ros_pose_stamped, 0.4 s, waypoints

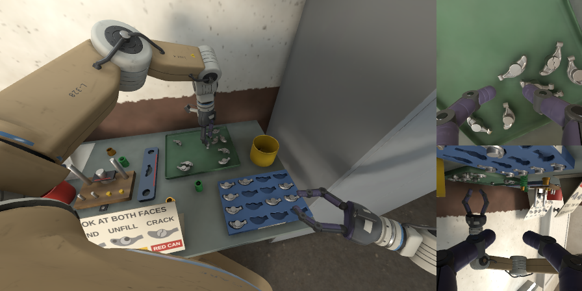R 340 -91 948, 8 98 -17, -100 8 0, 30, tips 0 -24 146, 0 23 147. L 509 271 885, -1 -1 -100, 99 12 -1, 29, tips 0 23 146, 0 -23 146. Base. Head 25 47. Camera 96 33 1347, 62 29 -73, 42 -91 0
right_pose: {position: {x: 0.3403, y: -0.0914, z: 0.9476}, orientation: {x: -0.519, y: 0.563, z: 0.437, w: 0.472}}
right_gripper: {position: 0.0301}
right_thumb: {thumb_x: 0.0000, thumb_y: -0.0236, thumb_z: 0.1462}
right_index: {index_x: 0.0000, index_y: 0.0231, index_z: 0.1470}
left_pose: {position: {x: 0.5094, y: 0.2710, z: 0.8851}, orientation: {x: -0.665, y: -0.747, z: 0.004, w: 0.000}}
left_gripper: {position: 0.0292}
left_thumb: {thumb_x: 0.0000, thumb_y: 0.0232, thumb_z: 0.1458}
left_index: {index_x: 0.0000, index_y: -0.0226, index_z: 0.1462}
base: {forward: 0.0000, left: 0.0000, turn_left: 0.000}
head: {pan: 0.431, tilt: 0.820}

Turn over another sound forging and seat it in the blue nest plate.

right_pose: {position: {x: 0.3403, y: -0.0916, z: 0.9478}, orientation: {x: -0.519, y: 0.563, z: 0.437, w: 0.472}}
right_gripper: {position: 0.0302}
right_thumb: {thumb_x: 0.0000, thumb_y: -0.0242, thumb_z: 0.1462}
right_index: {index_x: 0.0000, index_y: 0.0232, index_z: 0.1470}
left_pose: {position: {x: 0.5186, y: 0.2862, z: 0.8771}, orientation: {x: -0.666, y: -0.746, z: 0.000, w: 0.000}}
left_thumb: {thumb_x: 0.0000, thumb_y: 0.0233, thumb_z: 0.1458}
left_index: {index_x: 0.0000, index_y: -0.0222, index_z: 0.1461}
base: {forward: 0.0001, left: -0.0001, turn_left: 0.000}
head: {pan: 0.428, tilt: 0.819}
